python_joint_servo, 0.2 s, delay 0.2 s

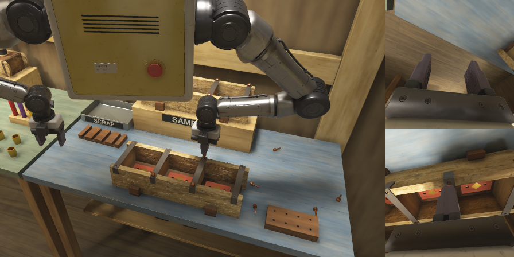R joints 11 54 -83 133 18 -81 -80, 137 -204 156, -2 0 -100, -30 -95 0, 0. L joints -3 79 -68 137 22 -60 75, 129 345 190, 0 0 -100, 0 -100 0, 61. Torso joints 632. Base. Camera -714 -141 888, 80 -2 -60, 0 -100 2
right.servo_j([0.198, 0.938, -1.448, 2.328, 0.315, -1.415, -1.388])
right.gripper.move(0.000)
left.servo_j([-0.051, 1.387, -1.186, 2.384, 0.381, -1.042, 1.301])
left.gripper.move(0.061)
torso.move(0.632)
base.move(0.000, 0.000, 0.000)

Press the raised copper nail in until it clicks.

right.servo_j([0.182, 0.920, -1.459, 2.270, 0.272, -1.376, -1.387])
